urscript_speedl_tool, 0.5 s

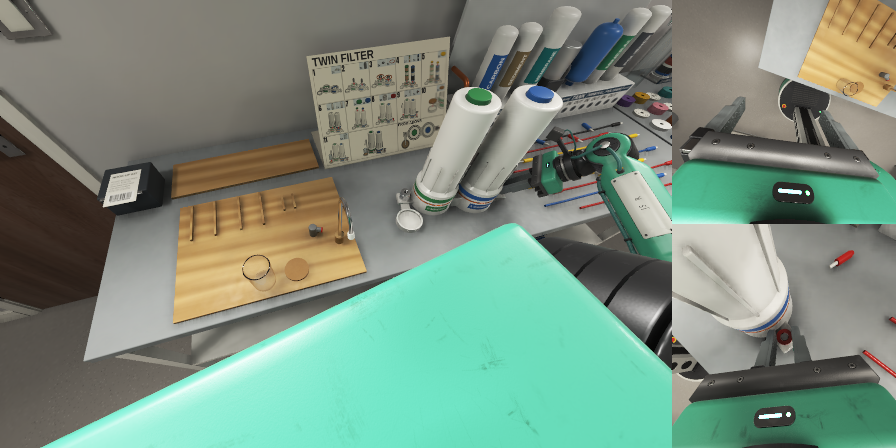R 469 537 478, -56 78 27, 44 1 90, 22. L -421 198 118, 0 100 0, 90 0 43, 110. Base. Head -25 57. Camera 582, 0 84 55, 100 0 0

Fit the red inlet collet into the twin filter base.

speedl(in_tool([-0.015, 0.000, 0.021, 0.00, 0.00, 0.00]), a=5) # right
rq_move(255) # right
speedl(in_tool([0.000, 0.000, 0.000, 0.00, 0.00, 0.00]), a=5) # left
rq_move(0) # left
set_base([0.000, 0.000, 0.000])
set_head([0.00, 0.00])
